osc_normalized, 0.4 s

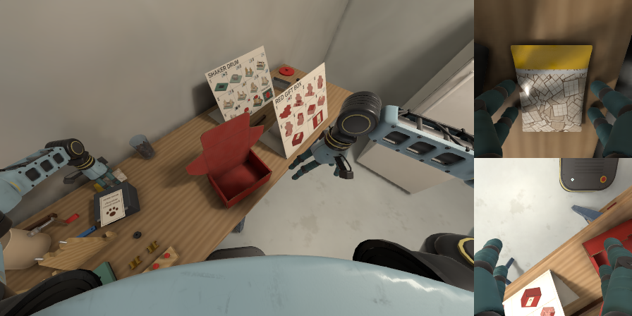R 349 -271 216, -1 -1 -100, 0 100 -1, 112, tips 19 -66 131, 19 67 131, -19 67 131, -19 -66 131. L 480 523 16, 0 0 -100, 72 69 -1, 85, tips 19 51 131, 19 -51 131, -19 -52 131, -19 52 131. Base. Head -5 56. Camera 124 -6 650, 55 -5 -83, -9 -100 0

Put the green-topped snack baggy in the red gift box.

[0.000, 0.000, 0.000, 0.000, 0.000, 0.000, -0.99, 0.000, 0.000, 0.000, 0.000, 0.000, 0.000, 0.000, 0.000, 0.000, 0.000, 0.000, 0.000, 0.000, 0.000, 0.000, 0.000, 0.000, 0.000, -0.43, 0.000, -0.016, 0.002, 0.000, 0.001, -0.001, 0.000, 0.020, -0.001, 0.000, -0.036, 0.000, 0.000, 0.000, 0.000, 0.000, 0.000]
